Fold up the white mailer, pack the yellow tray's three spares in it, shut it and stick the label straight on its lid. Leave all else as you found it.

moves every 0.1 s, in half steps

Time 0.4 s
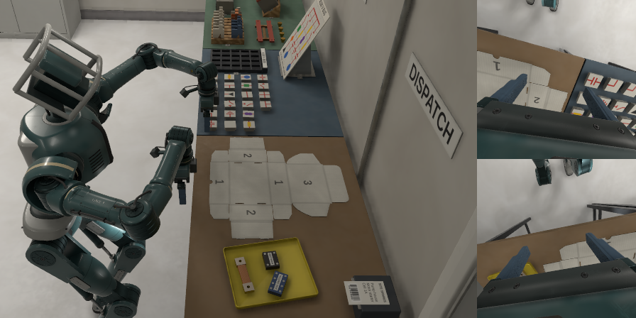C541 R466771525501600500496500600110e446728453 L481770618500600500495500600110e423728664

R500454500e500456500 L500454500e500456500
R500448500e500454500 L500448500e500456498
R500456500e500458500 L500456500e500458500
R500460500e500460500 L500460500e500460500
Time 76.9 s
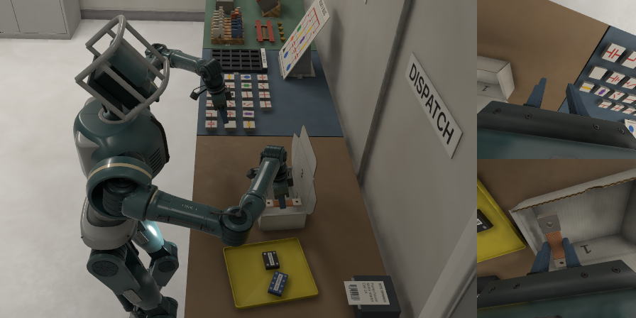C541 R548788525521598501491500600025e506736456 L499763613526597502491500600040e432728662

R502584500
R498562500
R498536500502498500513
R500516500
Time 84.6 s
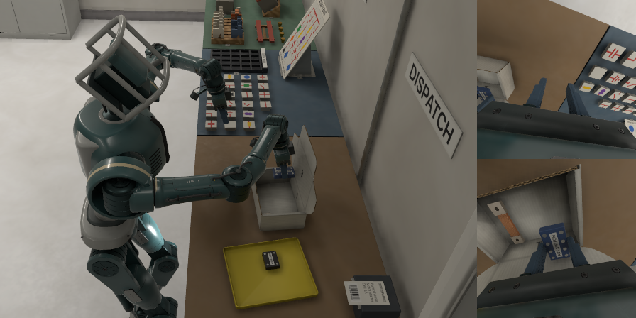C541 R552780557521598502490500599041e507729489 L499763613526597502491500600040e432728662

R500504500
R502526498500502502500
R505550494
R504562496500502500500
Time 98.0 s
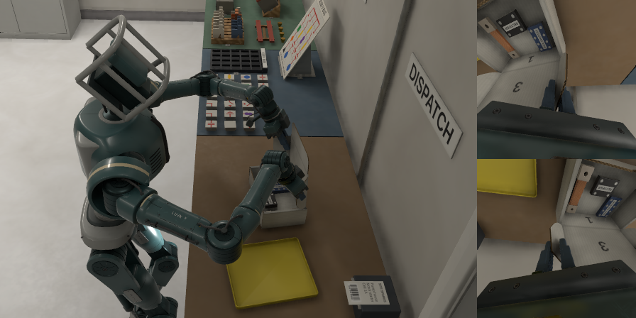C541 R559764513545586524448504586012e500726434 L555765574549586485535496594006e479740634

R489498505502516500500 L491502493498484500500
R494498503502510500497 L494500495500490500500
R496498502500504500500
hold
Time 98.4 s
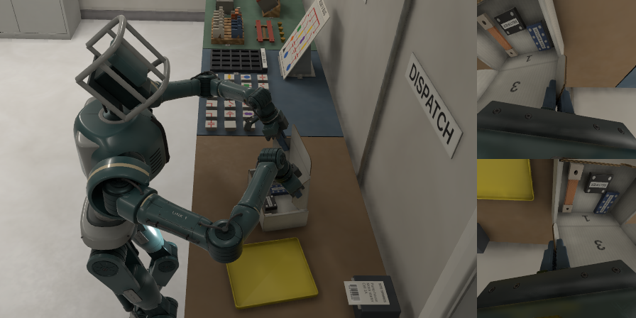C541 R558764514546586522454503589003e500725435 L554765573550586488529497596005e479741634

hold
hold
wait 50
R493502509502512496497 L496502498498470496497
R482504518505526492500 L493502493497440490500
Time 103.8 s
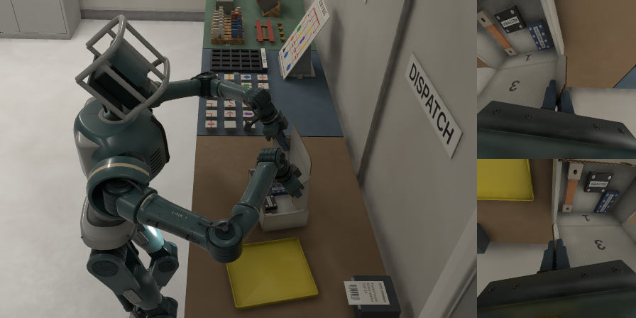C541 R557764515548585521456502590003e500726436 L554765573551585491521497598004e480741633

R478506520507542487500 L491504491496424483500
R480510516512552483506 L489504491494422479500
R479514510512540481500 L485508490496448476500
R478520504510522477500 L481510490501482474500e498504500
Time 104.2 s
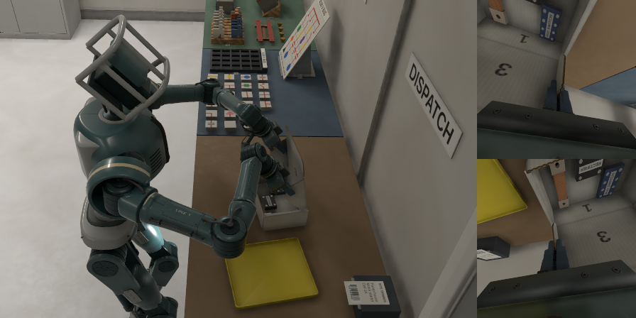C541 R553766518564577509488499599002e502728440 L551766571562577517471502596002e484744626

R476524500508508477500 L477514492503498474506e488500515
R476528496506500477500 L475518493504500476500e488500517
R478530496504496476500 L477520494502502478500e491494513
R482528496504494480500 L480522496502502480500e491496513
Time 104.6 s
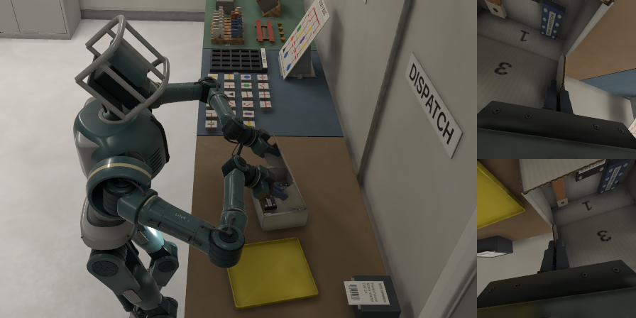C541 R548770518579561511490496599003e500734437 L546768570577561520471506595003e481743630

R490520497503496490500 L488516497501502490500e495496508
hold
hold
L500506500
R500506500500500502504 L500506500498500504504
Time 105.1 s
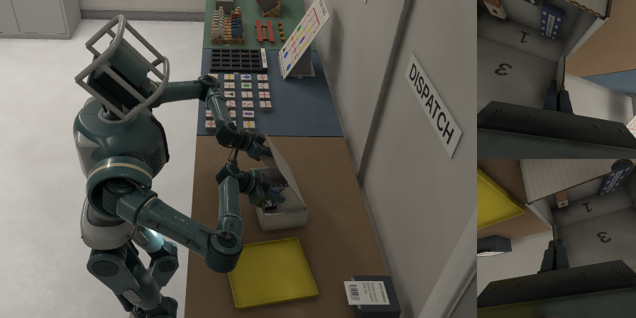C541 R547772517582556513488495599002e499736436 L544770570580556520472507596003e481743631

R498510500 L496510500
R494514499500500504517 L494512499e500496502
L494512499e502490502
R498508500
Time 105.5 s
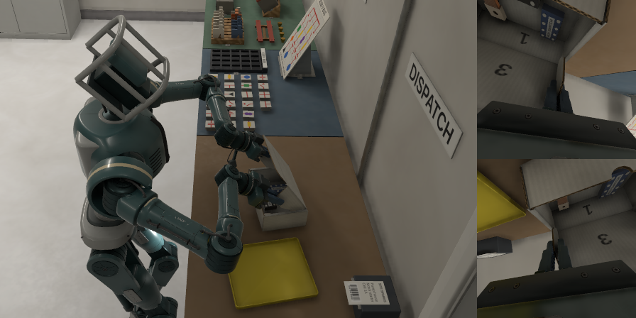C541 R546774517581557513488495599012e499737436 L543771569581556520471507596003e481742631

hold
R496498500500500500510
R470490495
R441480490 L498506500500500504500
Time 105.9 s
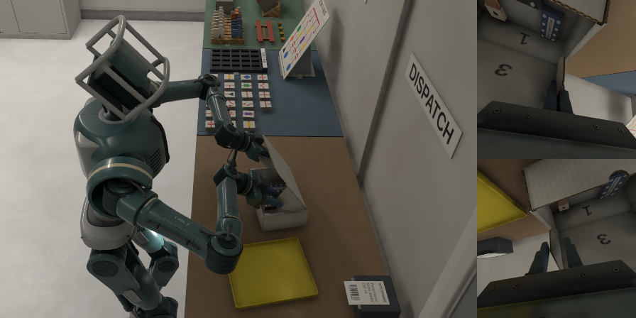C541 R543773517581557513488495599030e499737435 L543771569580556520471507596003e481741631

R429474487
R432476479498500500510
R461482450
R492492421499502506508e446492416
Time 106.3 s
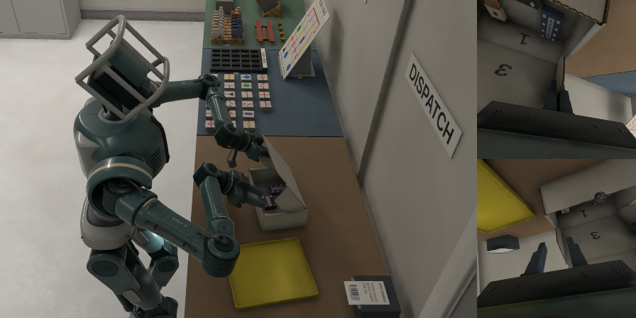C541 R530768511581557512488496599040e496735430 L543771569580556520471507596002e481741631

R515500429497506532500e456490439
R522502456496512558506e486480477
R527500470501514570500
R527500472511514573506
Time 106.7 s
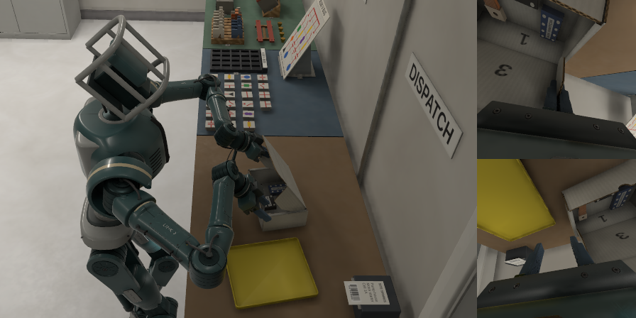C541 R534768499556583507497493600052e490731421 L543771569580556520471507596002e481741631

R527500472521514572500
R526500476529516571506
R529502491536516568500
R532504505542518562507
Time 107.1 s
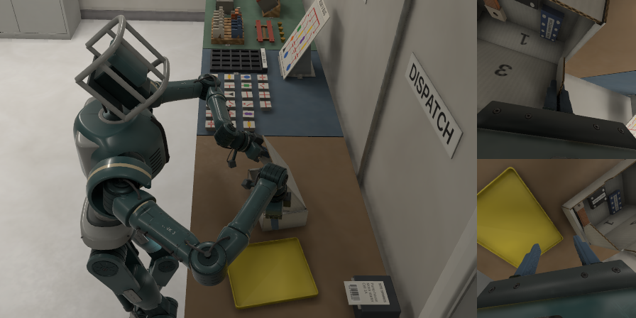C541 R540768494508597524517475595064e492731423 L543771569580556520471507596002e481741631

R526506519547520557500
R519504530551524551506
R517504534556528546500
R515504532556530540506
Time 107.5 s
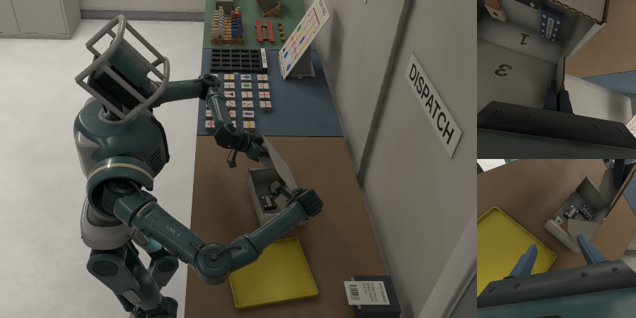C541 R545769500480577561547453575078e493739427 L543771569580556520471507596002e481741631

R513504531559532536500
R515502534559536532506
R515502532560538528500
R513502531556538524500
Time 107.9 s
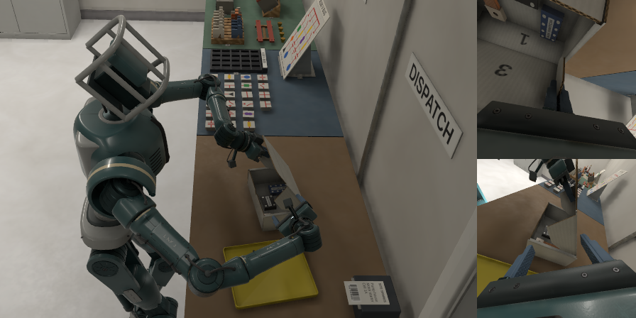C541 R548769507486536592574442534090e487753426 L543771569580556520471507596002e481741631

R502502544537526516500
R492500562514510505495
R488498563
R489500551
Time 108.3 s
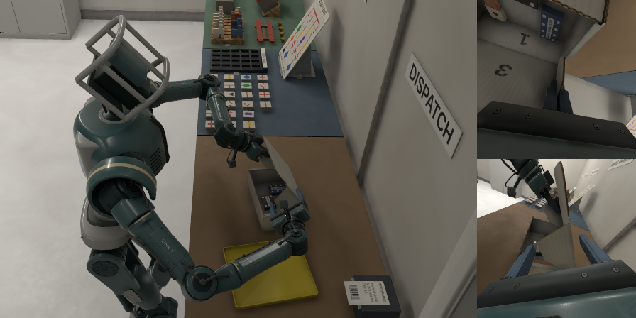C541 R548770518495519598581443515085e484760428 L543771569580556520471507596002e481741631

R495502532498500500495
hold
R500500500500500500495
hold
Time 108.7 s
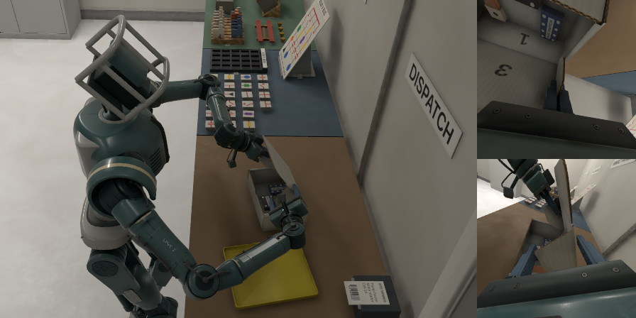C541 R547770522495520598581444515075e485761429 L543771569580556520471507596002e481741631

R500500500500500500495
hold
R500502500500500500495
hold
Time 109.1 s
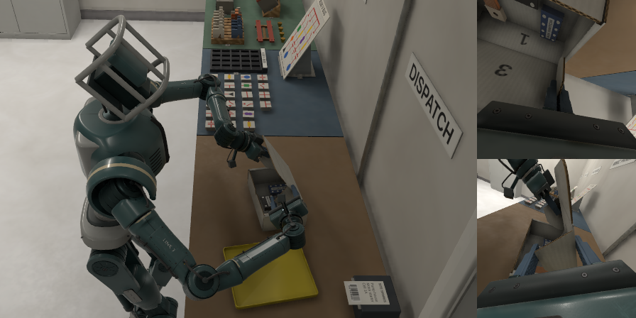C541 R547770522495520598581443515065e485761429 L543771569580556520471507596002e481741631

R500500500500500500495
hold
R500500500500500500495
hold
hold
R500500500500500500504
hold
R500500498
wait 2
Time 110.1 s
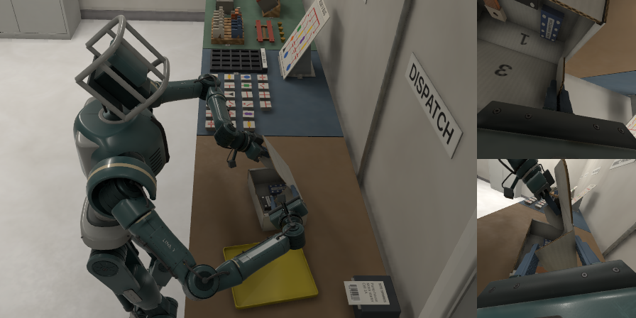C541 R547770522495520598581443515064e485761429 L543771569580556520471507596002e481741631

L502506502500500504518
hold
L502504500
hold
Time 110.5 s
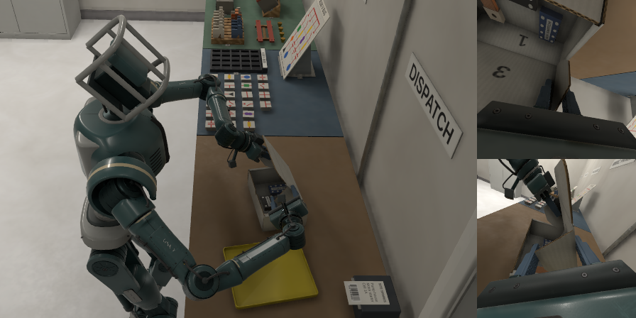C541 R547770522495520598581444515064e485761429 L543772570579558520471506596020e481741631

L482494494500500500510e502490502
L447480487e510462499
L420470480e516442500
L412468479e521432488
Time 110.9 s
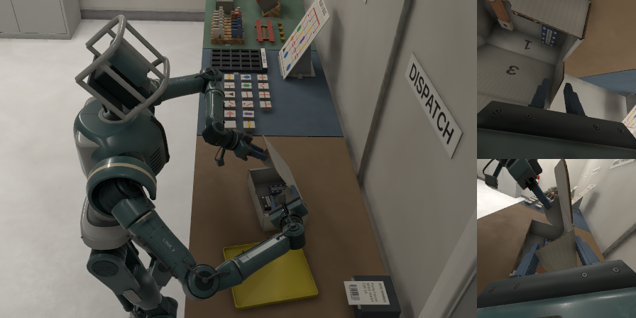C541 R547770522495520598581444515064e485761429 L531767566580557520471507596030e483734631

L422474500500500500510e508428501
Re498498498 L441484546e472424539
R500502500500500498500 L474480578492490503504e443436565
R496504500501500492500 L515460574475468508500e449458551
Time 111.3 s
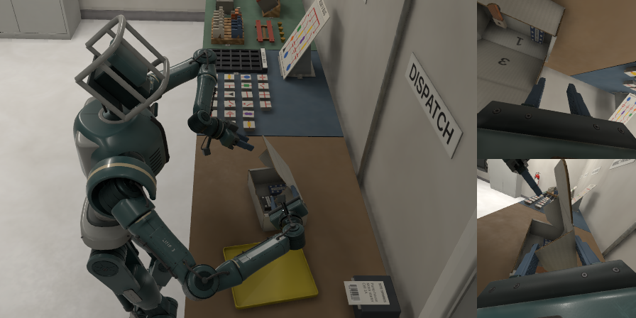C541 R547770522496520598581443515064e485760429 L521762577578559521466511593043e478719638

R494508499501500488500 L545440549463452508503e476468520
R494510497503500488500 L559432518459450508500
R496510498501498488500 L557434488457450510503
R496508498501498486500 L554442461457448512500
